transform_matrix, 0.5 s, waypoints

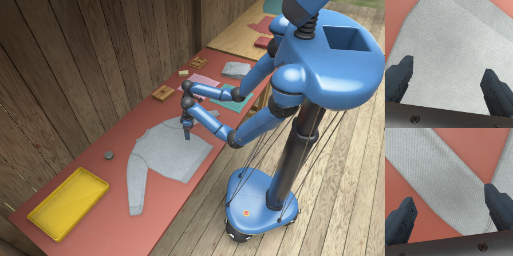R 567 -216 896, 0 0 -100, 0 100 0, 94. L 511 22 961, 0 0 -100, 0 100 0, 94. Base. Camera 264 993 2055, 16 -67 -73, -98 -19 -3
right matrix: -1.000 0.000 0.000 0.567 0.000 1.000 0.000 -0.216 0.000 0.000 -1.000 0.896; gripper: 0.094
left matrix: -1.000 0.000 0.000 0.511 0.000 1.000 0.000 0.022 0.000 0.000 -1.000 0.961; gripper: 0.094
base: 0.000 0.000 0.000

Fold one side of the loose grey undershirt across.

right matrix: -1.000 0.000 0.000 0.567 0.000 1.000 0.000 -0.216 0.000 0.000 -1.000 0.895
left matrix: -1.000 0.000 0.000 0.512 0.000 1.000 0.000 0.021 0.000 0.000 -1.000 0.961
base: 0.076 0.090 0.033
